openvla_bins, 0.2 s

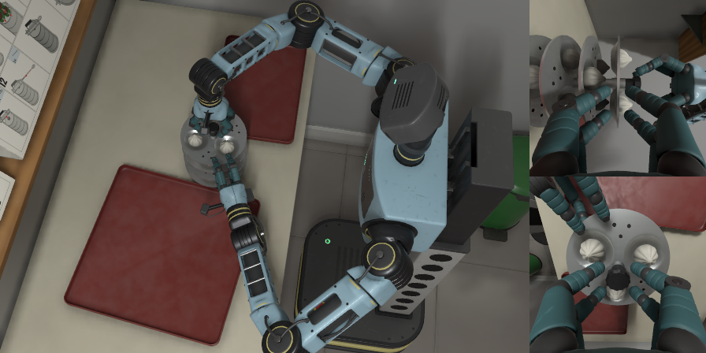R -134 -130 1650, -2 44 90, -99 -13 4, 31, tips 19 -24 131, 19 24 131, -19 23 131, -19 -24 131. L -110 -34 1659, -30 -86 41, 2 -44 -90, 17, tips 19 17 131, 19 -17 131, -19 -16 131, -19 17 131. Base. Camera 2390, 3 -44 -90

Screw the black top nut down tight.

128 128 128 130 97 64 49 128 131 128 128 125 128 128 125 128 128 131 128 128 128 128 128 128 128 38 128 128 128 128 128 128 128 128 128 128 128 128 128 128 128
